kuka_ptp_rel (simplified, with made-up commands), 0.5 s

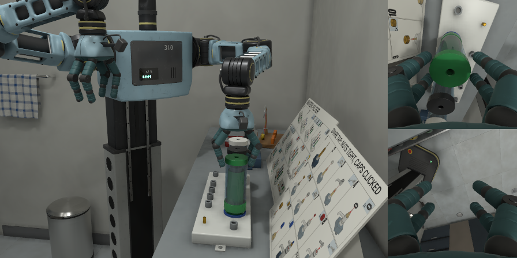R joints 131 79 -105 125 111 -106 111, 352 -303 350, -1 0 -100, 45 -89 0, 56, tips 19 -36 131, 19 36 131, -19 36 131, -19 -36 131. L joints 90 5 -97 65 -87 84 -63, 524 -17 181, 0 0 -100, -54 -84 0, 56, tips 19 36 131, 19 -37 131, -19 -36 131, -19 36 132. Torso joints 786. Base. Camera 1124 -582 464, -79 57 -24, 59 81 0

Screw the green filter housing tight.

R: GRIP(56.9)
L: PTP_REL {A1 0.64, A2 -0.27, A3 -1.01, A4 -0.39, A5 1.16, A6 -0.46, A7 58.64}
L: GRIP(56.2)
